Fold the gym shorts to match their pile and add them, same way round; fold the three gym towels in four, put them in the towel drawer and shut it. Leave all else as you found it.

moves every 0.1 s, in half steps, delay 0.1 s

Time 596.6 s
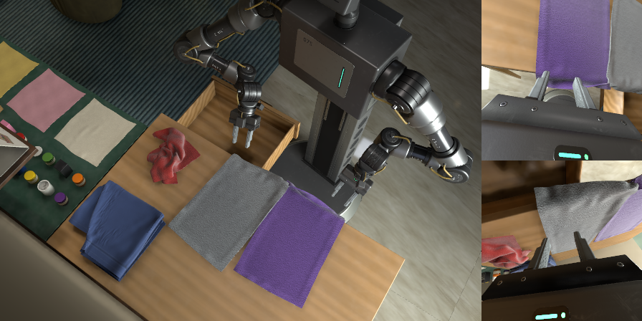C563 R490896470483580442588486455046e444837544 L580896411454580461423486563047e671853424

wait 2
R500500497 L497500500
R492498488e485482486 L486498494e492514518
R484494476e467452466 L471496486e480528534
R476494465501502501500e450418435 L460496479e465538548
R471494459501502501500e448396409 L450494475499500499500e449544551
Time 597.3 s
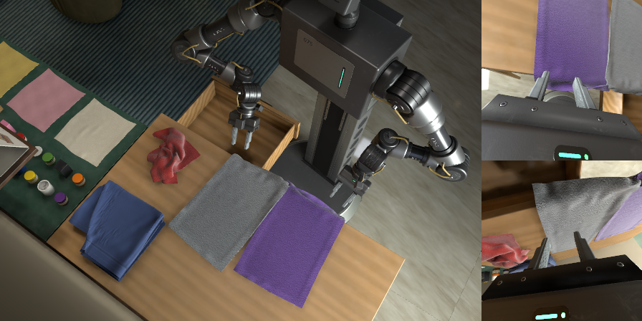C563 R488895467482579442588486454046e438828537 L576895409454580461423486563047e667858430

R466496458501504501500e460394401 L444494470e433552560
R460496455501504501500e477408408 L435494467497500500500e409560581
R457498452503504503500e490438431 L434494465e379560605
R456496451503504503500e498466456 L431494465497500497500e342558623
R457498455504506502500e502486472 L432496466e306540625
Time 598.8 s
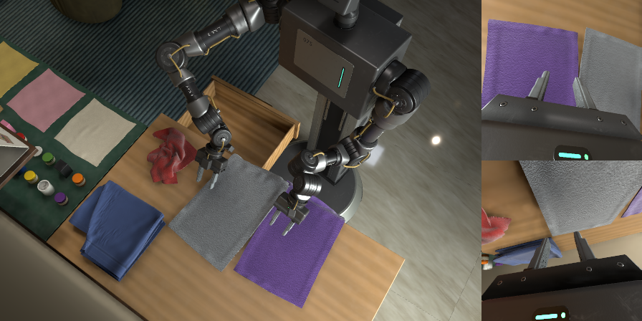C563 R452894423469579448582495443046e436804501 L515894381457580457423493564047e589873446

R458516447501504501500 L419516463496500498500e463486461
R458520449500504503500 L417518464e461482460
R458524449500504503500 L414520464497500500500e462480454
R458526449500506503500 L417524464497500500500e460478450
R460528450501506504500 L419528463496500498500e447470459
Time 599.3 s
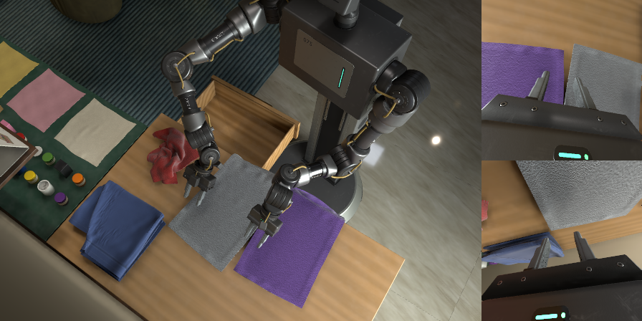C563 R442899411466579449580497440046e442807492 L495899372459579455423496564047e578868434

R462530451 L417532464e440464460
R462528454501504501500 L420530467497500500500e435458464
R464530460501504501500 L427530469
R472526466500504503500 L438526475499500499500
R480520475 L451520482
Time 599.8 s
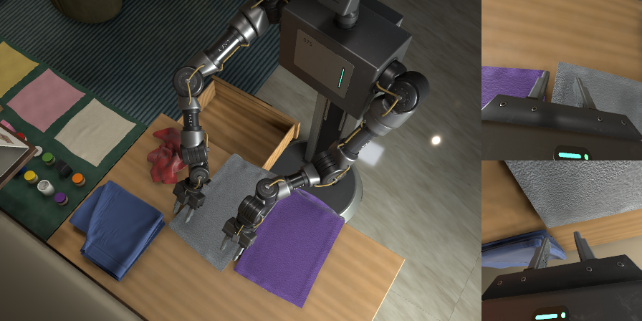C563 R432907399462579452578499437046e452814482 L475907363461579453423499564047e561856426

R488512484500502503500 L471512488
R493504493 L488506495
hold
R499498501500500500500
hold
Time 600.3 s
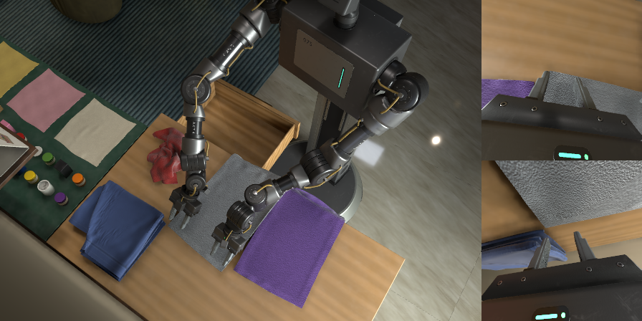C563 R430909396460579453577500436046e455817480 L469909361461579453423500564047e556852424

hold
hold
hold
L503500500
L504500499
hold
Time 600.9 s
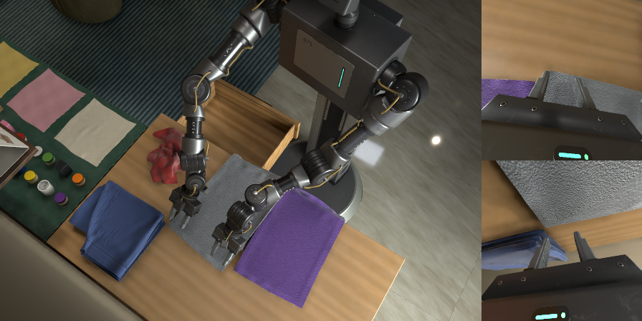C563 R429909396460579453577500436046e455816480 L470909361461579453423500564047e557852424

L500500500
hold
hold
R499504499 L499504499
R497510497 L495508497
R493518495 L492514494500502500500
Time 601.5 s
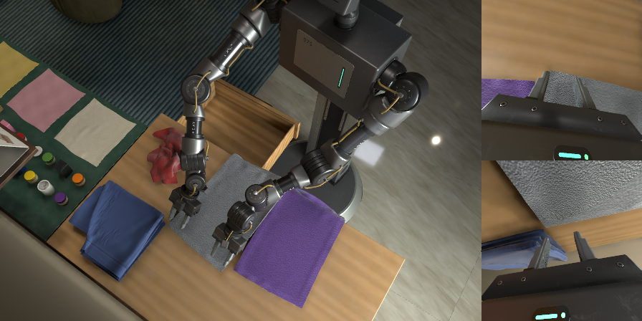C563 R429910396460579453577500436046e456817479 L469910361461579453423500564047e556852424

R491522492 L489518494
R492526494 L489524494
R495530494 L490528495497500500500
R495530494 L493528495
R496528496 L496526496
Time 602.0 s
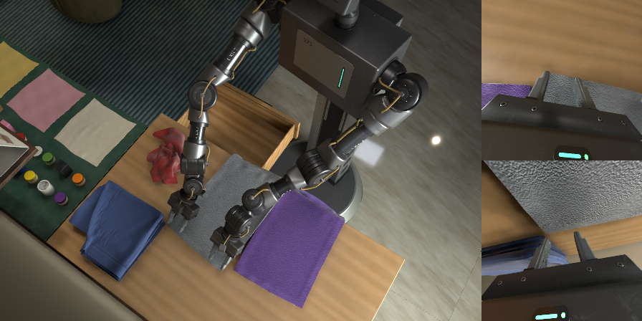C563 R427916394461579453577500436046e463824476 L467916359461578452423501564047e551846421

R499520496500500500500 L499522496
R501514499 L499516499
R501508501 L501510501
R501508501
hold
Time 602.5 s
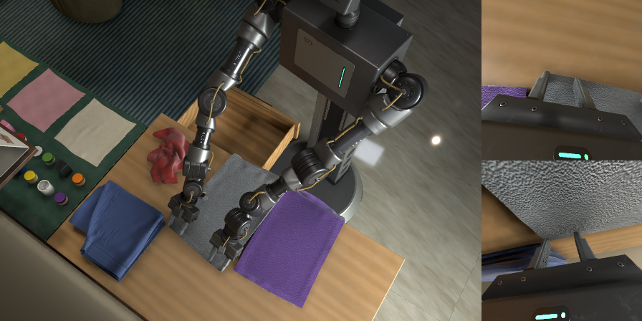C563 R427920393460578452577500436046e468827475 L466919359460578452423500564047e547841418

hold
R500508500501500499496 L503508500501500499496
hold
hold
hold
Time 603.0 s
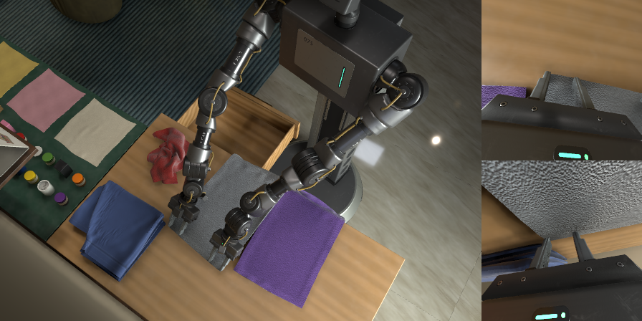C563 R427920393460578452577500436043e468827474 L466919359460578452423500564043e548842419

R501508501501500499494 L503508500501500499494
hold
hold
hold
R500508503503500500494 L504508499500500497494
hold
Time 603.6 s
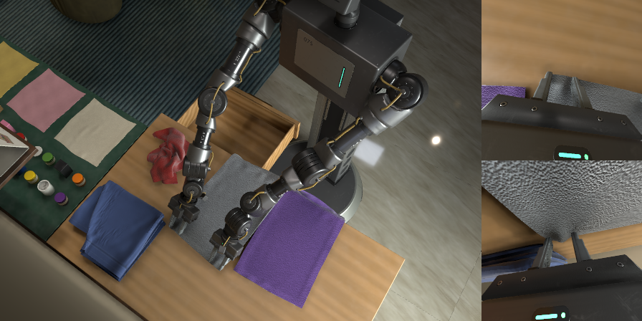C563 R427920393461579452577499436032e468827474 L466919359459578452424500565032e548842419

hold
hold
R497508503501500499493 L504508496500500497493
hold
hold
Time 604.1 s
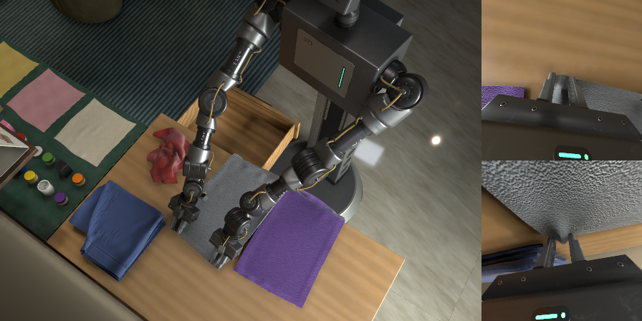C563 R427920393461579452577499436025e468827474 L465919359459578452424500565025e547841419

hold
R496508504501502501493 L507508496501498499493
hold
hold
R494508505503500500500
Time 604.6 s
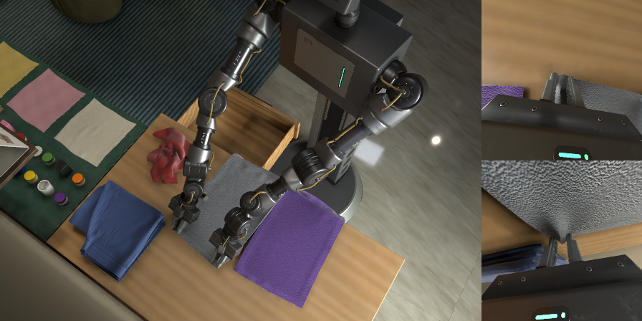C563 R427920393461578452577499436019e468827474 L465919360459578453424499565019e548842419

R494508505503500500493 L507510493499498496493
hold
hold
R491508508 L512508492
R491508508504502502495 L512508492500498497495
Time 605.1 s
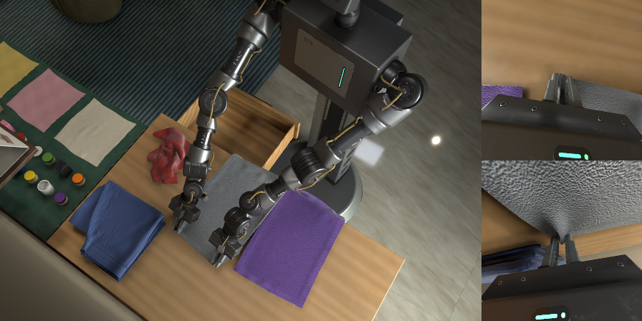C563 R428920392462578451577499437013e468827474 L465919360459578453424499565014e547841419

hold
hold
hold
R488508511503502503495 L512510489499498496495
R488508511504502502495 L512510489499498496495
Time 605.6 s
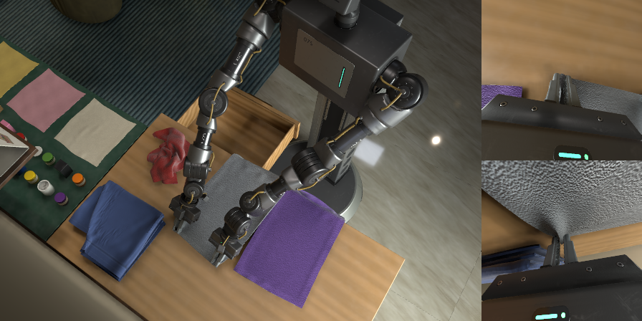C563 R429920392462578451578498437005e469827474 L464919360458578453424498565005e547841419

hold
hold
hold
L515508487499496496490
hold
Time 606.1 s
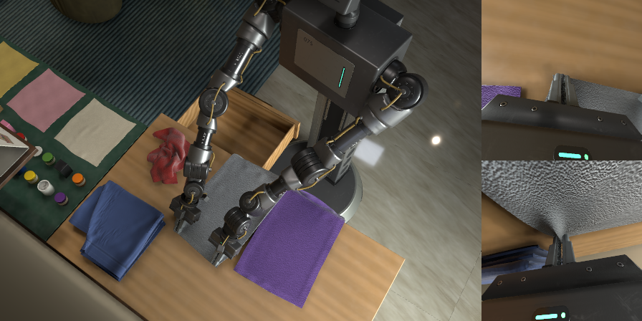C563 R429920392463579451578498437005e469827474 L464919360458578454424498565004e547841419

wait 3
R492500509 L510500493
R501490507 L504490502
R505474509503502503500e458466510 L505476509499500496500
R509458513500500500500e442454519 L510460515500502500500e544554522
R517446525497498497500e429448534 L521450524504504504500e565566522
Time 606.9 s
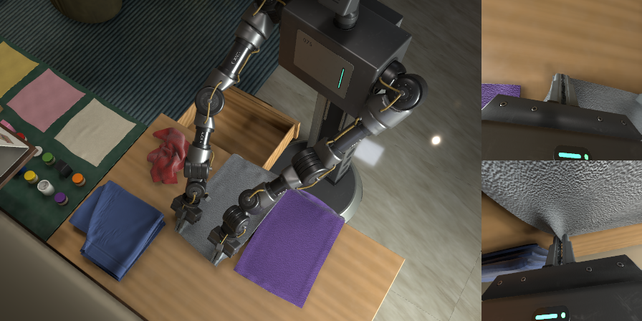C563 R430917392462579452577499437004e462822476 L464916362459579454424499565004e552848423

R524440532497496497500e425446545 L528442531504506507500e569564524
R527440540496496496500e431448548 L535442536507508507500
R529442544496496496500 L537444539507508507500
R531446547496496496500 L537448539507508507500
R533450546497496497500 L539452540504508507500e557536516
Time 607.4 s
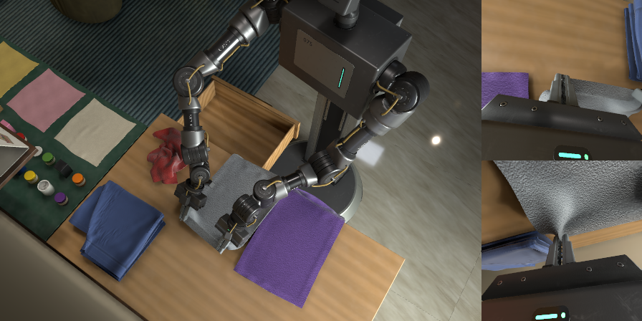C563 R438902401466578448579494440004e445809489 L472902371452578460429491570004e568861429

R533452546497496497500 L540452542504506507500e556532512
R534452547497496497500 L541454543505506506500
R537452550497496497500e469470541 L543454548505506506500
R537454553e473468535 L544456549504506507500
R538458555499498499500e477474534 L545460551504506507500
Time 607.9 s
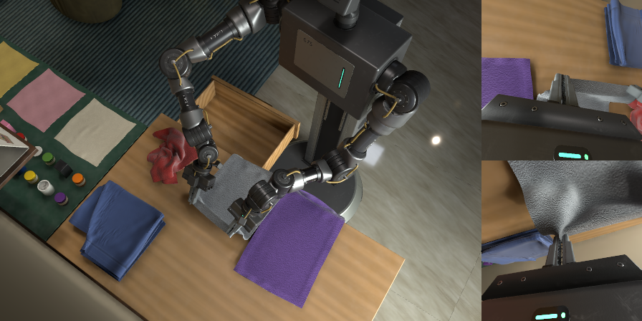C563 R447890412471578444581490443004e437802499 L482890382445576467434484573004e580868435

R541462555496498498500e478478536 L547464549505506506500
R541470555496496498500 L547472549505506506500
R541480555 L545480551504506507500
R538490555499498499500 L544490552503506506500
R538500555499498499500 L544500552503506503500
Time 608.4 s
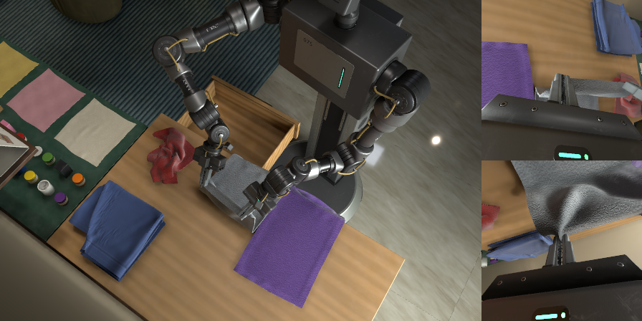C563 R458882426473577442583487445004e433800507 L492883395438574473439477576004e590873446

R541512555499498499490e494518527 L547512552503504503500
R541520555e496526525 L547520552503504503500
R541526555497500500500e500534530 L548528551501504504500
R542532556e501542537 L547534552501504504500e562504560
R542538556497498500500e503548543 L547538552501502504500e568502549
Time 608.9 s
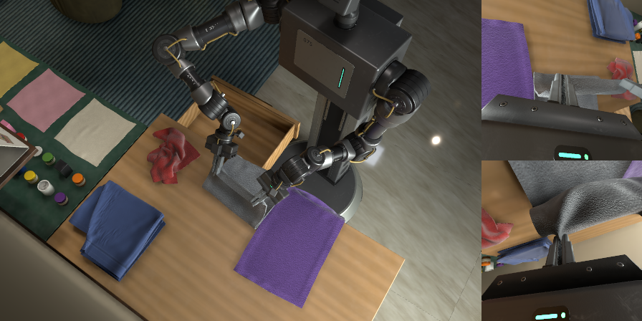C563 R469887439475576440583485446004e433807514 L504887409435572476443474578004e603875461

R539540553e506552546 L545540551501504504500e564498550
R540540550497498500500e511562552 L542540551503504503500e558492556
R540538550e521578559 L543540548503502503500
R534538550e533592564 L541542546
R531542547e546598564 L540544545
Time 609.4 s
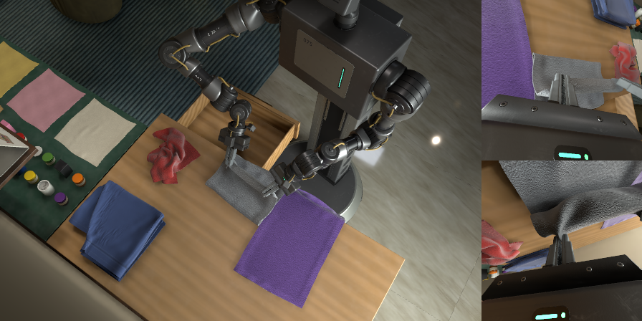C563 R480898452476575439584484448004e437825527 L514898421432570479445471578004e619873472

R529546544e554598564 L539546543
R527548543e559590563 L536548540
R525548540e550568547 L532548536
R521544535 L529544530
R516536524 L523538523
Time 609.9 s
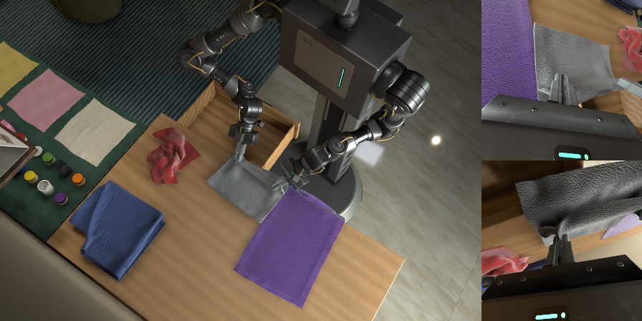C563 R488909462476575438584484448004e450845539 L522910432432570479445470578004e629870480

R510528518 L516528512
L511514506
R501504504
L504500499
hold
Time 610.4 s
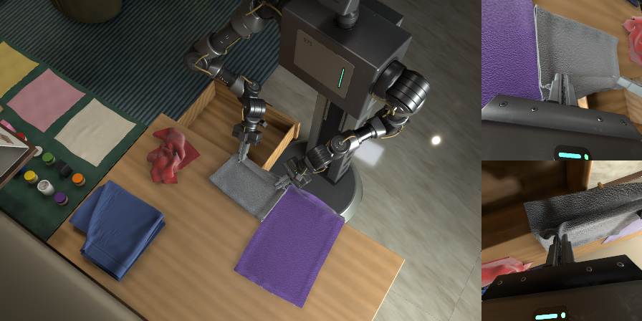C563 R490914465476575438584484448004e452847540 L525915434432570479446470578004e631869481

hold
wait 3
R497500503500500500512 L503500497500502500512
hold
hold
R501498501
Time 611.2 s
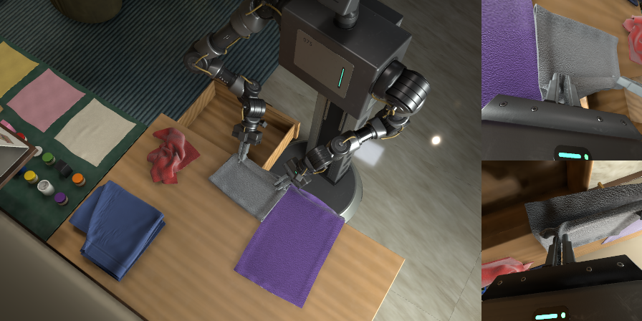C563 R490915465476575438584484448016e452847540 L525915434432570480446470579016e632869480

hold
hold
hold
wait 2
R504498504500500500516 L505498506499498499516
R508496509500500500524 L509496510499498499524
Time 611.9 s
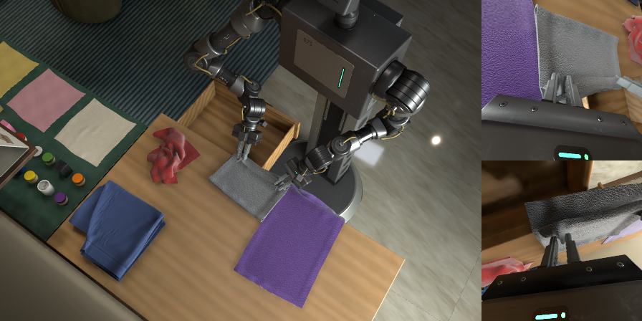C563 R490914465476575438584484448018e452847541 L525915434432570479446471579016e632869481

R512482513 L510482515
R512468516501500501511 L513470515499498499517
R509460510503500500500e522520528 L511460509499498496500
R505460503504502499500e525520531 L507458505500498494500e492494518
R499474501 L501472499e501504489
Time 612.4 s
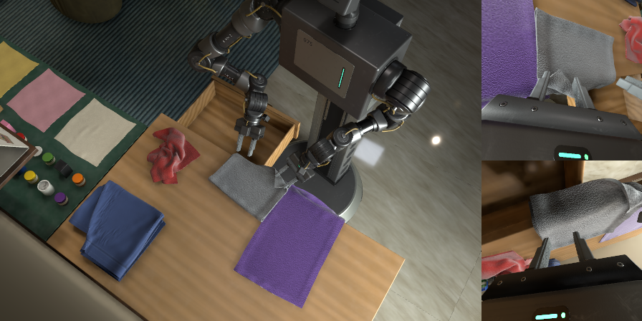C563 R493907468476576440584484447044e457851546 L528907437434572478444473578044e632866487

Le512512465
R500498497 L500498497500498500500e517514458
R502484496500500500503e514512506 L502484496500498497500e500506482
R499468496504502499500e532524512 L505468493500496494500e475498514
R499472499e531524510 L504472496e478500512
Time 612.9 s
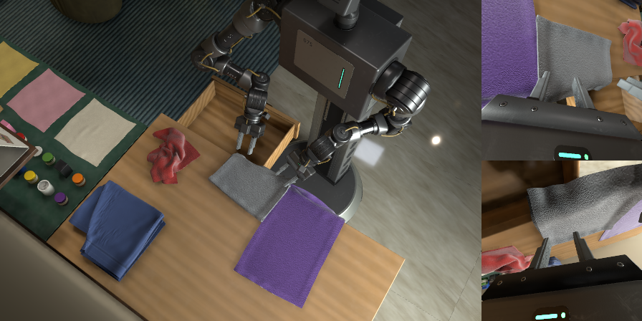C563 R493902467476577441583485446047e460854548 L528903436436574477442474577044e632868482

Re517514504 Le497508481
R499498499 L501498499501500499503e509514459
R497492494 L502492496501500499500e501512465
R501482489501500499500e542528511 L503482492500498497500e480504496
R501476489504500499500e592554533 L502476493502498496500e462496529
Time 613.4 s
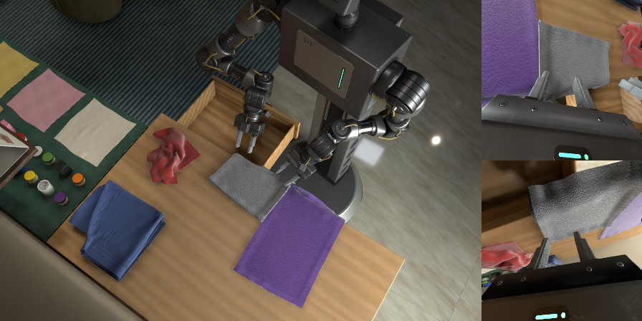C563 R493898466476578442583485446047e466859549 L529899435438575477441474576047e631870478

R496484498e594550536 L500480497e469498514
R494494505e553524523 Le490506482
Re517508507 L503500497499500499500e505512461
R507488478497498500500e564528499 L500498494e498510467
R506480471e647554503 L500492492500498497500e479502497
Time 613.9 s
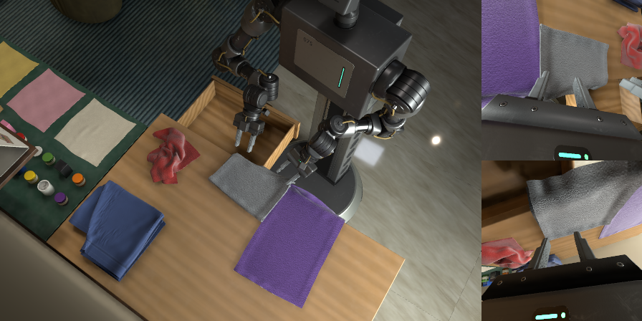C563 R493895463478579443583485447047e482867553 L529897434439576477440475576047e628871475

R496490498503502500500e688554509 L502488496
R489502521504504502500e633528510 L504490499
Re552508507
R494504503500502500500
hold
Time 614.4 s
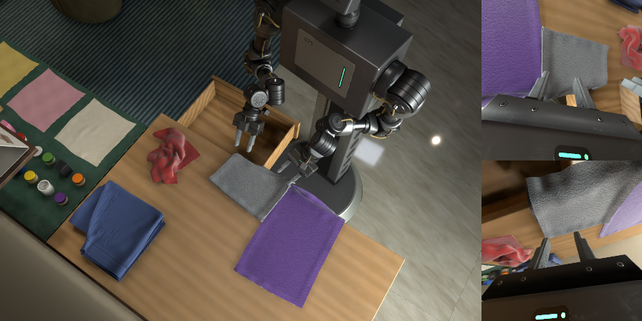C563 R491894465477580444582486445047e507874555 L530895434440577477439475575047e624871478

hold
B500500501
R503498500 B500500510
B500500526
R500500497 L499500498 B500500543
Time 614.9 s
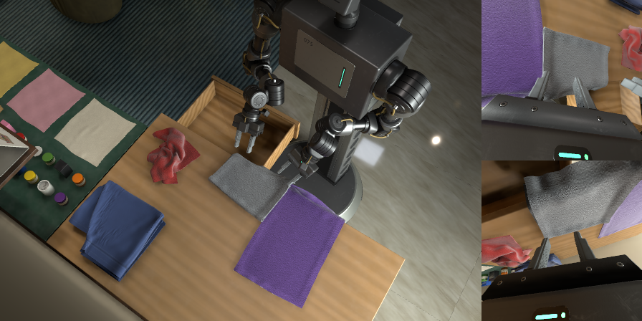C563 R493894463478580444584486448047e505874553 L532895433441577474437476573047e625871480

B500500557
B500500566
R502500499 B500500569
L503500501 B500500566
B500500560
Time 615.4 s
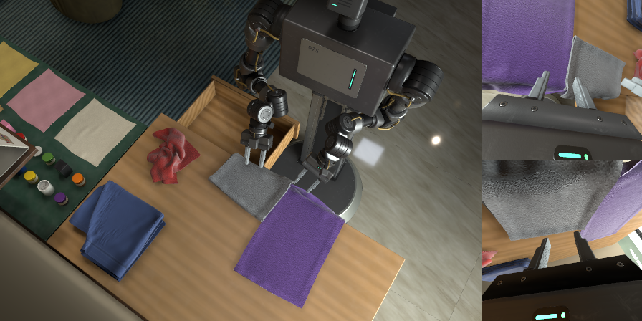C563 R506894443492580440594486468047e497874534 L551895423448577462421475557047e630871491

L500500500 B500500549
B500500534
B500500517
R499500503 L498500501
hold
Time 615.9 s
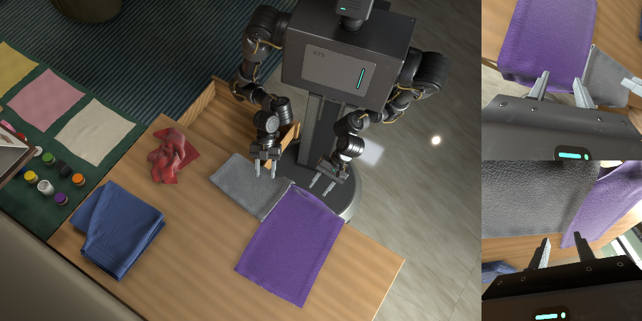C563 R513894435499580440597486479047e494874525 L560895421453577456416475548047e631871497

L498500501
hold
hold
hold
Re518502515
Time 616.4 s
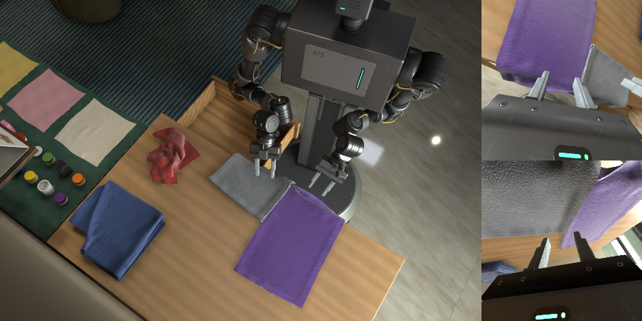C563 R513894436499580440597486479047e494874525 L559895421453577456416475548047e631871497

R500500500e543502535
Re562502545
Re565500544
Re566498540
Re566494535
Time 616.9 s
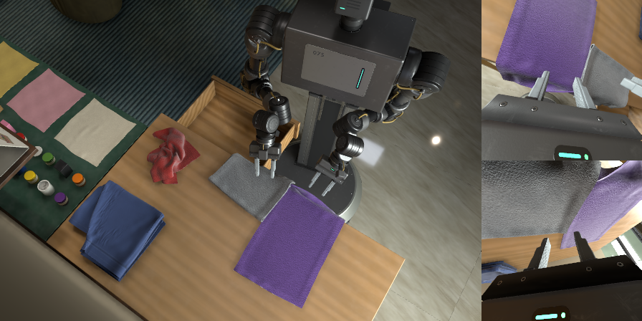C563 R513895436499580440597486479047e508874535 L560895421453577456416475548047e631871497

Re567492531
Re567492524
Re565490519
Re565488514
Re566488510
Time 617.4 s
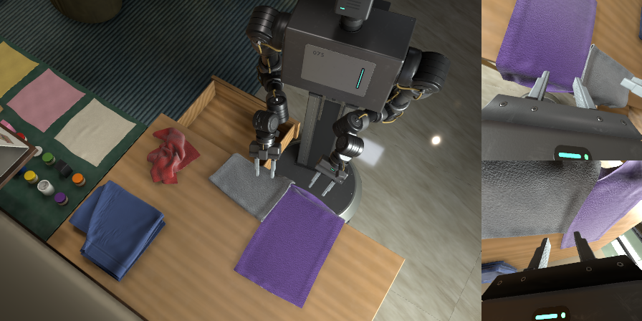C563 R513895436499580440597486479047e526872540 L559895421453577456416475548047e631871497

Re565486504
R499498498e555488499
R499494485496500500500e457506505 L497500491500502500500
R497498480495500498500e330520512 L495502481499504503500
R491504476496498495500e261512495 L491502469499506503500
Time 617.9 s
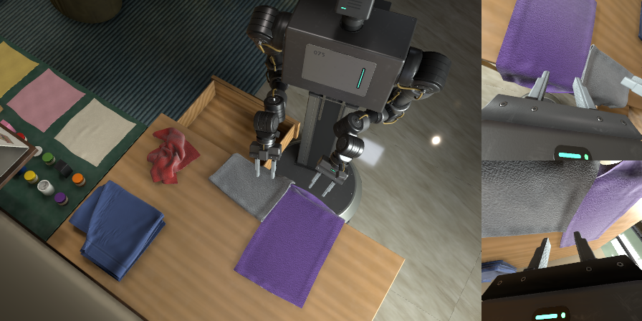C563 R513894433499578438597485479047e520872541 L559895419452576457417475549047e634872493

R488508474498498494500e282494470 L489502464499506503500e568516417
R489508470497498492500e339484457 L491500459498506505500e575510404
R494506466495498491500e398486455 L494502455498508505500e579504396
R496508465495498491500e433490457 L493502453500510504500e568498390
R491508459493498492500e455494459 L491504452500510504500e548494393
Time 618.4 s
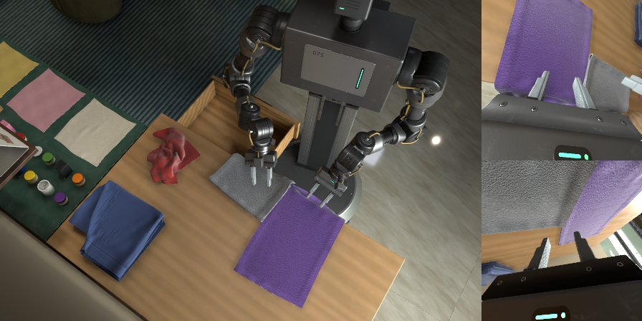C563 R509895425503576435596479480047e484870532 L557896407447574458420474555047e650875468

R486508450492498490500 L486506445498510505500e520492409
R482508445493500492500 L482508440498512505500
R484506444493500494500 L483506438500510504500
R488506445495502498500 L487506437499506503500
R486504445498504501500 L488506434
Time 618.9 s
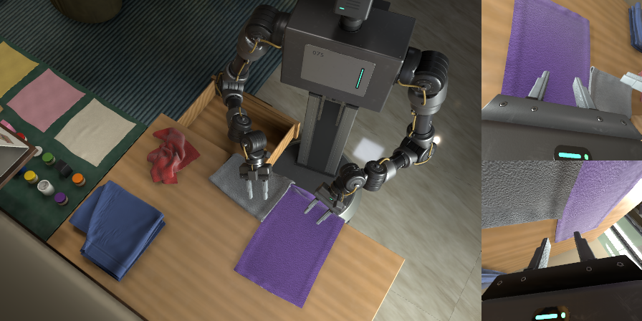C563 R505898410507572430594473481047e481870522 L552898390442571461426473561047e650873449

R486504445501506504500 L488506432499500496500
R485506444501506504500 L486504433
R487506443501506504500 L486506433498498494500
R488504445501506504500 L488506432498498494500e465492462
R490504444502506506500 L486506433498498494500e463492463
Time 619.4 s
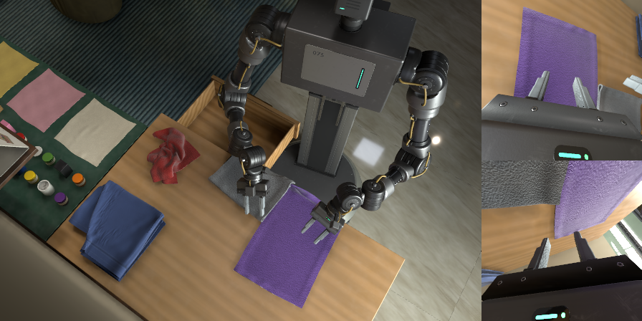C563 R502899397501573431594476476047e483871508 L549899374445573459424476561047e642871436

R490506444502506506500 L486506435499498496500
R489508440501506504500 L486506433497498497500
R489508440503506503500e497488439 L486506433496498495500
R487510441505508507500e495484436 L486510435497496492500
R485510442505510509500e497482435 L486512435497494491500
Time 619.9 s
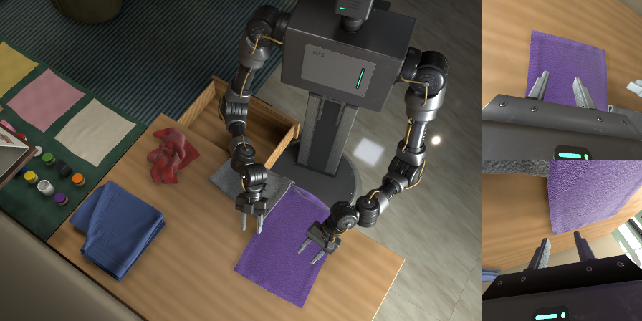C563 R498901380493575434593482469047e483869493 L545901355450575456421481559047e634867425

R485514442508512510500 L486514435496492489500
R485514442509514512500 L486514435495492487500
R487516441509514512500 L485516435495492487500
R486518439508514510500 L485518435495492487500
R487520441508514510500 L486520439495492487500
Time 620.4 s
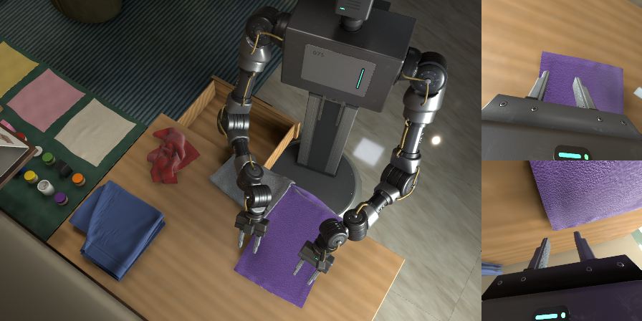C563 R495905366479578441590492458047e485862473 L541905339460577451417492554047e624860413

R489520447506512511500 L486518445496492489500
R490516455505510509500 L490516455497492491500
R492512467504508505500 L491512465497494492500
R494506479503504503500 L494508479
L498502490
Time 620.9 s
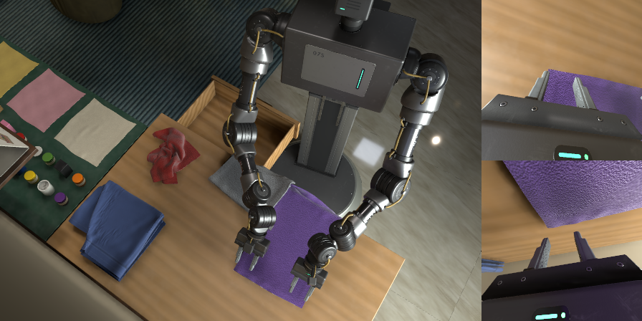C563 R492910355470579447587500451047e491855459 L538910328469579447413500550047e614853407

hold
hold
hold
hold
R499504498 L497504497499500498500
R498510494 L496510495
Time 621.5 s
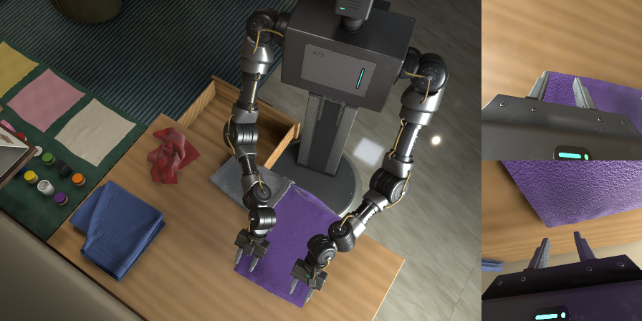C563 R492910355470579447587500451047e491855459 L538910328469579447413500550047e613853406

R495516491 L493516492
R493522492500502500500 L493522492
R495526491 L493526492
R495528491 L495528491
R495528493 L495528493
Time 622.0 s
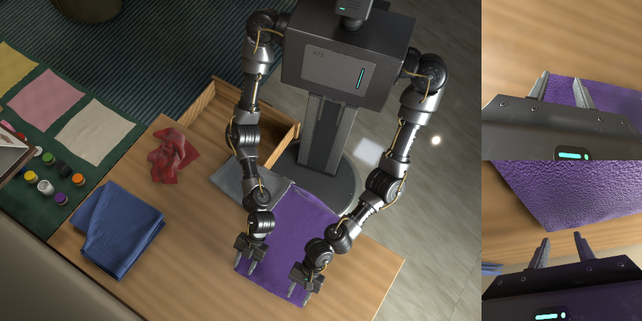C563 R490915352469579447587500450047e494853456 L536915326470579447413500550047e608850405

R497526497 L498526494
R499520498 L499520498
R499514498 L499512498
R500508500 L500510500
hold
